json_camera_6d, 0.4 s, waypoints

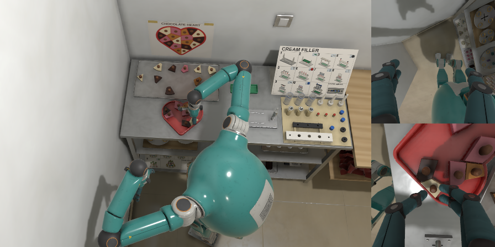R 43 -29 2026, 0 42 91, -9 -90 42, 23, tips 0 -20 145, 12 20 147, -12 19 147. L -189 281 1685, 0 44 90, 50 -78 38, 126, tips 0 75 145, 12 -74 147, -12 -74 147. Base. Camera 2661, 0 -44 -90
{"right": {"position": [0.043, -0.029, 2.026], "rotation": [-0.996, 0.081, -0.033, -0.087, -0.902, 0.423], "gripper": 0.023, "thumb": [0.000, -0.020, 0.145], "index": [0.012, 0.020, 0.147], "middle": [-0.012, 0.019, 0.147]}, "left": {"position": [-0.189, 0.281, 1.685], "rotation": [-0.864, -0.453, 0.220, 0.504, -0.778, 0.377], "gripper": 0.126, "thumb": [0.000, 0.075, 0.145], "index": [0.012, -0.074, 0.147], "middle": [-0.012, -0.074, 0.147]}, "base": [0.000, 0.000, 0.000]}

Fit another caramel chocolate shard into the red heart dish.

{"right": {"position": [0.058, -0.167, 2.074], "rotation": [-0.938, -0.312, 0.152, 0.347, -0.848, 0.400], "gripper": 0.026, "thumb": [0.000, -0.022, 0.145], "index": [0.012, 0.022, 0.147], "middle": [-0.012, 0.022, 0.147]}, "left": {"position": [-0.189, 0.281, 1.685], "rotation": [-0.864, -0.453, 0.220, 0.504, -0.777, 0.377], "gripper": 0.126, "thumb": [0.000, 0.075, 0.145], "index": [0.012, -0.074, 0.147], "middle": [-0.012, -0.074, 0.147]}, "base": [0.000, 0.000, 0.000]}
